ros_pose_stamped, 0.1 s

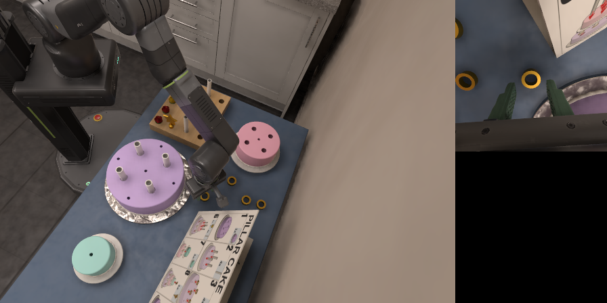R 470 -466 45, 0 0 -100, -86 -50 0, 43. Base. Camera 427 -753 869, 14 46 -88, 99 -9 11
pose: {position: {x: 0.4702, y: -0.4656, z: 0.0455}, orientation: {x: -0.867, y: 0.498, z: 0.001, w: 0.002}}
gripper: {position: 0.0428}
base: {forward: 0.0000, left: 0.0000, turn_left: 0.000}

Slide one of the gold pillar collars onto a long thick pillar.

pose: {position: {x: 0.4699, y: -0.4660, z: 0.0425}, orientation: {x: -0.867, y: 0.498, z: -0.002, w: 0.001}}
gripper: {position: 0.0478}
base: {forward: 0.0001, left: 0.0002, turn_left: 0.000}
